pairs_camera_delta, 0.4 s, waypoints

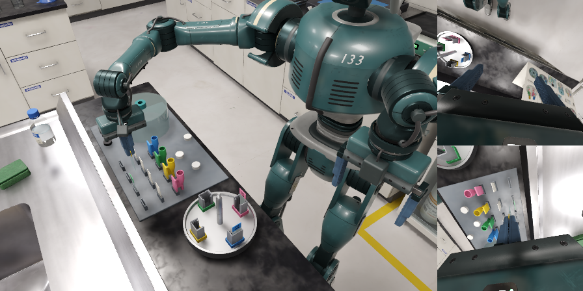R -243 12 917, 2 74 67, -84 37 -38, 0. L 261 91 590, 3 74 67, 68 48 -55, 110. Base. Camera 797, -3 -74 -67

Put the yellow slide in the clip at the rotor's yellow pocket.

R: position x=+105 y=+67 z=-80 rotation rx=+0.2 ry=-0.5 rz=-0.6 | L: position x=+0 y=+0 z=+0 | base forward=+0 left=+0 turn_left=+0.0
